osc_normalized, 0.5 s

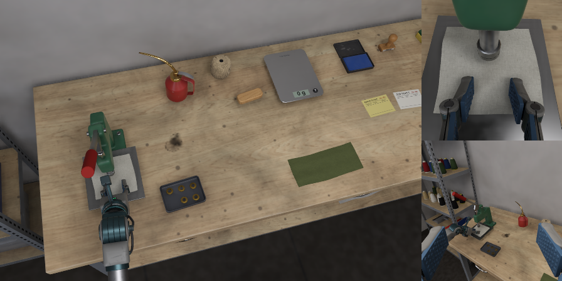R 318 -77 1508, 51 86 -7, 86 -51 -8, 96. L 509 625 946, 73 26 -64, 34 -94 0, 42. Base. Camera 159 356 2043, 44 0 -90, 10 -99 5

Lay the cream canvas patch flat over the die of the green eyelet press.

[0.000, 0.000, 0.000, 0.000, 0.000, 0.000, -1.00, -0.001, 0.020, -0.001, 0.005, -0.007, -0.083, -0.01, 0.000, 0.000, 0.000]
